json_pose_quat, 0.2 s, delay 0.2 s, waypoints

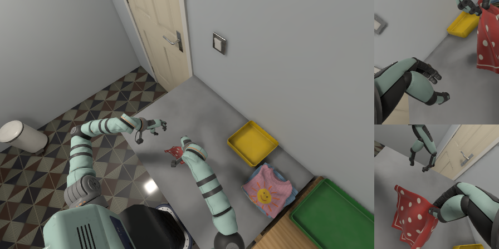R 499 160 212, -11 10 -99, 47 88 4, 0, tips 14 37 102, 14 49 105, 4 45 104. L 465 327 180, 5 -6 -100, -100 7 -6, 31, tips 12 -17 105, 18 -60 105, 3 -61 105. Base. Camera 394 -127 983, 22 43 -88, 78 -61 -11
{"right": {"position": [0.499, 0.160, 0.212], "rotation": [0.065, -0.238, -0.968, -0.035], "gripper": 0.000, "thumb": [0.014, 0.037, 0.102], "index": [0.014, 0.049, 0.105], "middle": [0.004, 0.045, 0.104]}, "left": {"position": [0.465, 0.327, 0.180], "rotation": [0.002, 0.682, -0.730, 0.039], "gripper": 0.031, "thumb": [0.012, -0.017, 0.105], "index": [0.018, -0.060, 0.105], "middle": [0.003, -0.061, 0.105]}, "base": [0.000, 0.000, 0.000]}

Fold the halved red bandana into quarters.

{"right": {"position": [0.499, 0.159, 0.210], "rotation": [0.066, -0.242, -0.967, -0.037], "thumb": [0.016, 0.056, 0.093], "index": [0.017, 0.031, 0.097], "middle": [0.004, 0.039, 0.101]}, "left": {"position": [0.464, 0.327, 0.180], "thumb": [0.013, -0.016, 0.105], "index": [0.018, -0.061, 0.105], "middle": [0.003, -0.062, 0.105]}}
